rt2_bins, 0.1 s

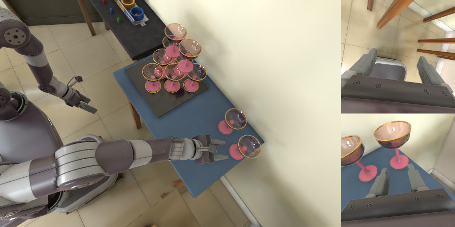R 652 -411 856, 78 -45 -43, -50 -87 0, 44. L 304 153 628, 40 -33 -85, 6 -92 39, 94. Base. Camera 367 -372 1515, 28 27 -92, 82 -56 9

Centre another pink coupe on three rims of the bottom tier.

0 136 124 126 128 128 128 136 128 128 128 128 128 128 0 128 128 128
